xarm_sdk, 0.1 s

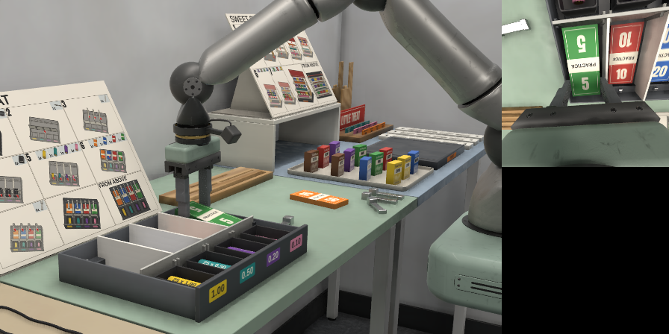R 541 290 65, 0 -5 -100, 0 100 -5, 55. Base. Camera -153 1290 415, 49 -84 -22, -86 -50 2
arm.set_servo_cartesian([540.9, 289.8, 64.6, -177.2, 0.2, 179.8])
arm.set_gripper_position(427)
base.move(0.0, 0.0, 0.0)

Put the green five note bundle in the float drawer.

arm.set_servo_cartesian([541.1, 289.4, 59.8, -177.9, 0.1, 179.8])
arm.set_gripper_position(350)
